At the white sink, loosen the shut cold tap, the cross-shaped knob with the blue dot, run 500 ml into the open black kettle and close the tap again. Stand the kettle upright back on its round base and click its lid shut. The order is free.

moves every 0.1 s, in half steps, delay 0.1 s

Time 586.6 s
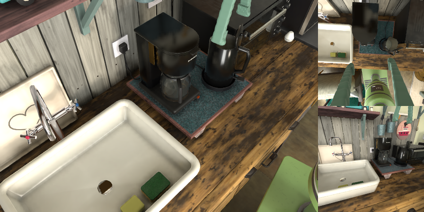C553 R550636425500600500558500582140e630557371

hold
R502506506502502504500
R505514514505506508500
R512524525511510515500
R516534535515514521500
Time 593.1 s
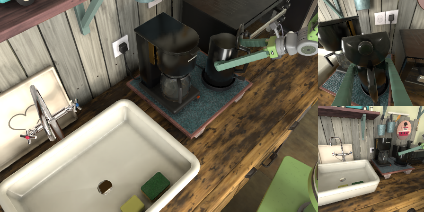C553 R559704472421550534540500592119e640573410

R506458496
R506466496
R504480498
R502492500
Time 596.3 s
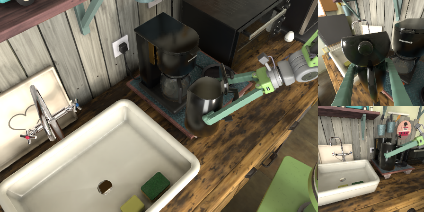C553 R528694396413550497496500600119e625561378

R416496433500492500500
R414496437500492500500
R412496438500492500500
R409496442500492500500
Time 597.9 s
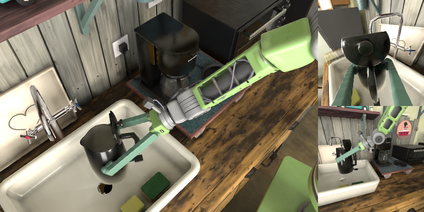C553 R447705359416550481478500598119e582593362

R416538499
R420538497
R426534497
R440530498
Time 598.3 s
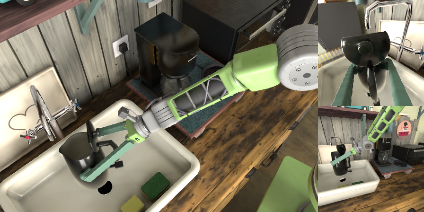C553 R429715358416550481478500598119e572611362

R454526499
R464526498
R470528496
R480524497
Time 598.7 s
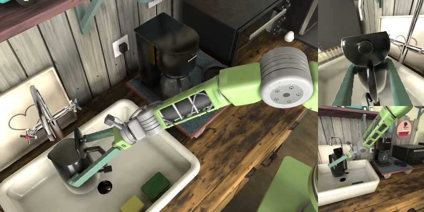C553 R420723357416550481479500598119e568624361

R488520497
R494514500
R500512500
R502504500
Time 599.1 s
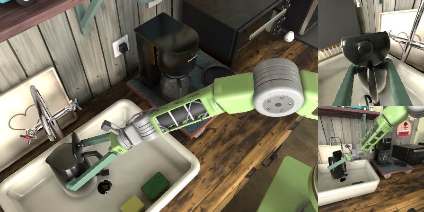C553 R418727357415550482479500598119e566630361

hold
hold
R502496500
hold
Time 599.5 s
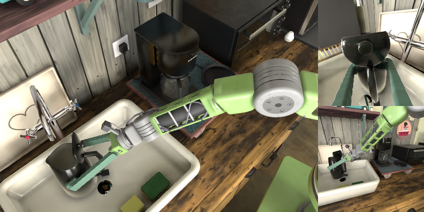C553 R418727357415550482479500598119e566630361

R500496500
hold
R502496500
hold
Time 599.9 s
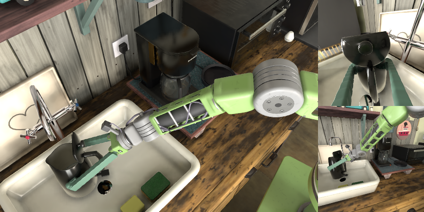C553 R418727357415550482479500598119e566630361

hold
hold
R502496500500500500520
R500500500
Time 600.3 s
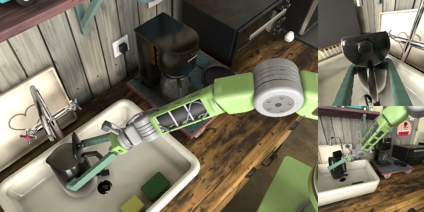C553 R418727357415550482479500598119e566629361

hold
hold
hold
hold
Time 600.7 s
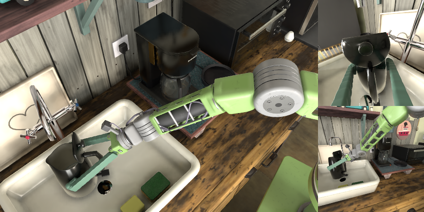C553 R418727357415550482479500598133e566630361

hold
hold
hold
hold
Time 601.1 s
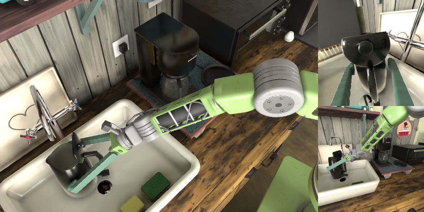C553 R418727357415550482479500598139e566630361

hold
hold
hold
hold
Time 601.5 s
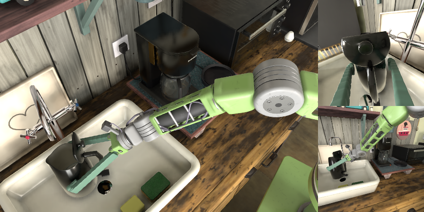C553 R418727357415550482479500598139e566630361

R518494505
R538484508
R555468513
R569458514
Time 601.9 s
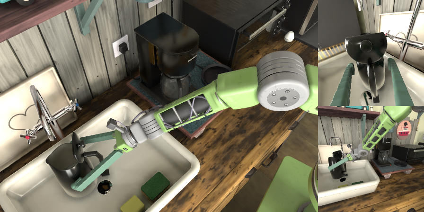C553 R426724359415550482479500598139e569620362

R581450517
R587446519
R589446524498500498500
R580448529494502498460
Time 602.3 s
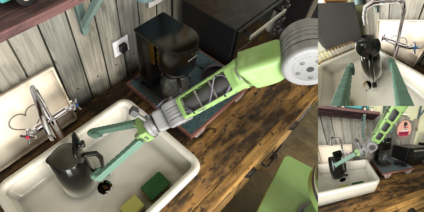C553 R444712363415549482480500598139e578600365

R545458547486510499460
R508470565476516501460
R483484573472520500500
R475486575472522500500
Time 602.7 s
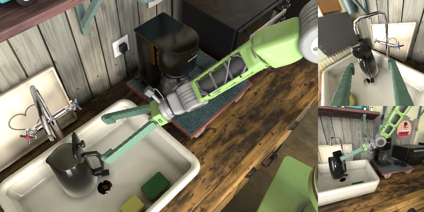C553 R448705376413547484491516598138e583595371

R472486570472524500460
R469486572472524502460
R471490572474524502460
R471488572474524502461
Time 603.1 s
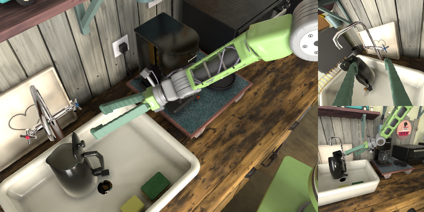C553 R442702392411544490507536593105e582600377

R470486570472524502500
R470492568472522500500
R467502552474518500500
R464514534478516501500
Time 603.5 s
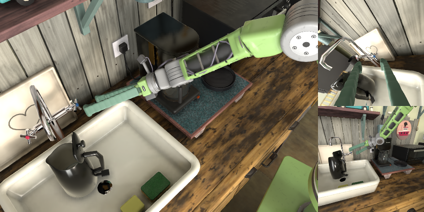C553 R435701406409542495521555581075e580606382

R467518520484512501500
R475514510488506501500
R488506505494504500500
hold
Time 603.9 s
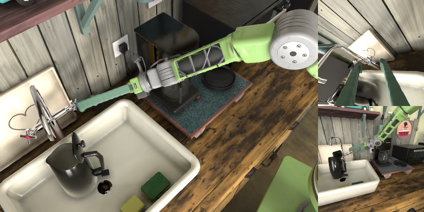C553 R430704409409542496526563574075e578613383

hold
hold
R488504501
R476510499
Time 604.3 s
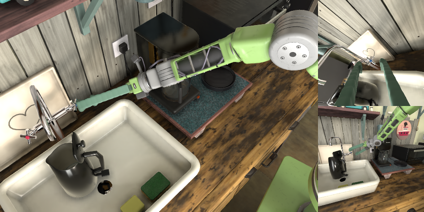C553 R429704409409542496526562574075e577614383

R470514498
R468514500
R468510500
R470512500
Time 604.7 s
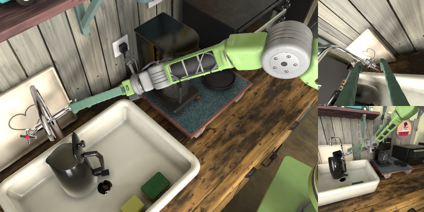C553 R422707409409542496526562574075e574622382

R474512500
R478508501500500502500
hold
R496502500
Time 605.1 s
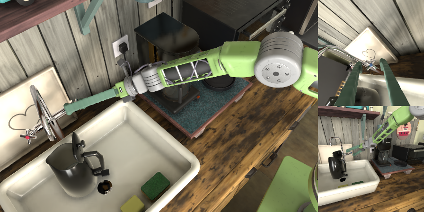C553 R418709409409542496526563574075e572628382

R498498500
R500500500500500500460
R500500500500500500460
R500498502500500500460
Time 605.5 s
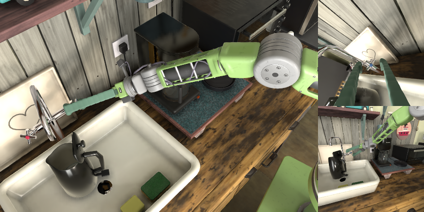C553 R418709409409542496526563574075e572628382

R500500500
hold
R500500500500500500460
R500500500500500500460
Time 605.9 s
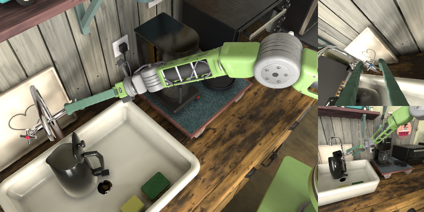C553 R418709409409542496526563574056e572628382

R500500500500500500460
R500500500500500500460
R500500500500500500490
R500500500500500500490
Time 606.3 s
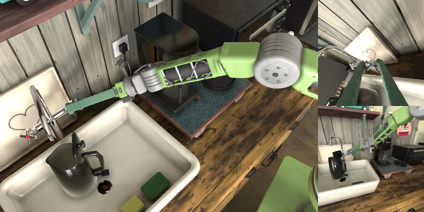C553 R418709409409542496526563574046e572628382

R500500500500500500490
hold
hold
hold
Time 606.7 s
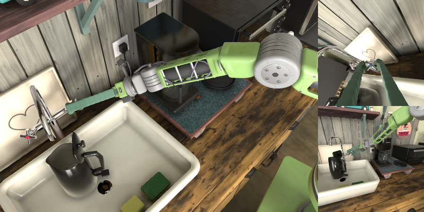C553 R418709409409542496526563574046e572628382

hold
R500500500518492501500
R498500500538482502500
R498500498560474502500
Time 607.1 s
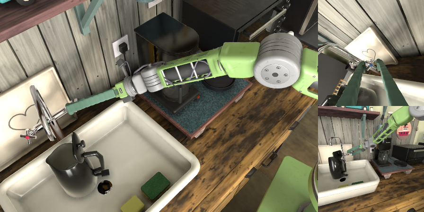C553 R418709409409541496520552583046e572629383

R498500498576466503500
R498498498586464503500
R498498498592462504500
R498498496596462504500
